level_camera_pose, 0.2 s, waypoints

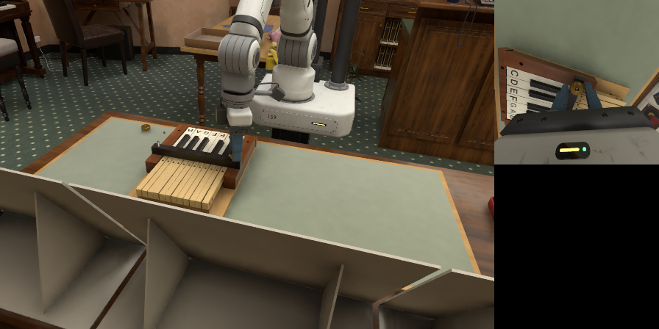R -8 427 700, -1 100 0, 17 0 -98, 32. Base. Camera 529, 2 55 83, 100 -4 0
R498607425499600500517500402032 B500500500

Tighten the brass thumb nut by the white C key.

R498607425499600500563501422032
